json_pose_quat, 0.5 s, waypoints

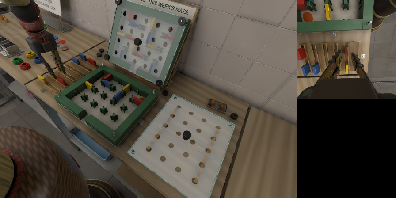R 372 421 954, -1 -1 -100, -99 -13 1, 32. Base. Camera 220 -294 1453, 51 41 -76, 67 -74 5
{"arm": {"position": [0.372, 0.421, 0.954], "rotation": [0.007, 0.752, -0.659, 0.001], "gripper": 0.032}, "base": [0.000, 0.000, 0.000]}

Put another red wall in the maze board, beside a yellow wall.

{"arm": {"position": [0.371, 0.421, 0.921], "rotation": [0.006, 0.752, -0.659, -0.002]}}
